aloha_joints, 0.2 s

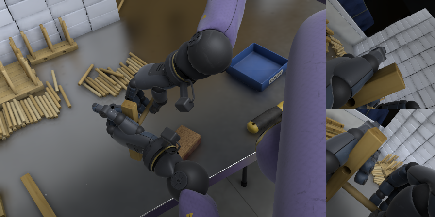R joints 90 46 -95 134 34 -93 97, 465 -179 972, 17 -3 -99, 97 -15 17, 4, tips 16 30 105, 26 49 106, 7 50 106. L joints 29 -4 -55 94 -45 -29 161, 499 -158 1007, 33 -92 21, -94 -30 15, 0, tips 59 -81 66, 26 -25 63, 7 -25 63. Torso joints 329. Camera 247 283 1515, 25 -63 -74, -96 -27 -10
[0.501, -0.069, -0.963, 1.641, -0.793, -0.506, 2.818, 0.00, 0.059, -0.081, 0.066, 0.026, -0.025, 0.063, 0.007, -0.025, 0.063, 1.577, 0.808, -1.654, 2.341, 0.596, -1.622, 1.692, 0.05, 0.016, 0.030, 0.105, 0.026, 0.049, 0.106, 0.007, 0.050, 0.106, 0.329]

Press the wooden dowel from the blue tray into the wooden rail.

[0.495, -0.081, -0.960, 1.635, -0.808, -0.503, 2.826, 0.00, 0.059, -0.081, 0.068, 0.026, -0.026, 0.054, 0.007, -0.026, 0.053, 1.578, 0.811, -1.653, 2.344, 0.598, -1.616, 1.689, 0.00, 0.020, 0.048, 0.098, 0.026, 0.036, 0.099, 0.007, 0.043, 0.103, 0.329]
